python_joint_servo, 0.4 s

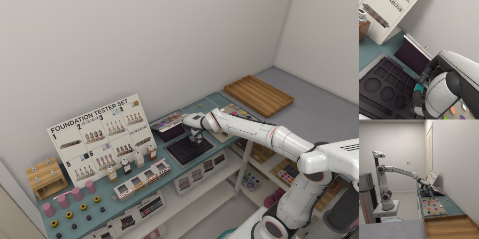R joints -2 -8 118 -25 32 5, 609 -1 40, 10 -13 -99, 99 -2 11, 8, tips 25 45 155, 25 86 157, 9 64 89, -15 60 80, -31 59 72. Torso joints 296. Base. Camera -45 585 930, 60 -46 -66, -61 -79 0
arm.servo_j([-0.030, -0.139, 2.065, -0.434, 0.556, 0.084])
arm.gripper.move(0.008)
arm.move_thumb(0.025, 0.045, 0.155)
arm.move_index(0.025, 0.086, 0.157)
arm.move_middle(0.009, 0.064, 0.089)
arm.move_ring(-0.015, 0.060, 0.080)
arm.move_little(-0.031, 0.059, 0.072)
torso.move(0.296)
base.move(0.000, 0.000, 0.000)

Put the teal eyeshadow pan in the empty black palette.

arm.servo_j([-0.062, -0.126, 2.089, -0.464, 0.518, 0.154])
arm.gripper.move(0.000)
arm.move_thumb(0.025, 0.053, 0.152)
arm.move_index(0.026, 0.078, 0.154)
arm.move_middle(0.009, 0.063, 0.090)
arm.move_little(-0.030, 0.059, 0.073)
